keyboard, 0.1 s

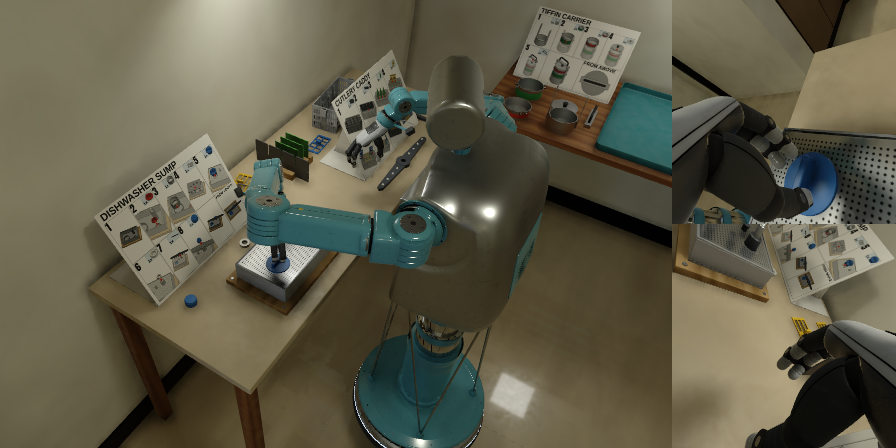R 137 1107 1377, 0 100 1, -95 0 -30, 70, tips 15 4 124, 24 89 125, 6 89 125. L -123 1121 990, 0 100 1, -31 -1 95, 32, tips 15 -23 125, 24 -70 126, 6 -70 125. Base. Camera 1241, 3 71 70, 100 -4 0

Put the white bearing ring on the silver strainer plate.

L> a5 r2 w5 q7 z12 thumb 0 5 0 index 0 -5 0 middle 0 -4 0
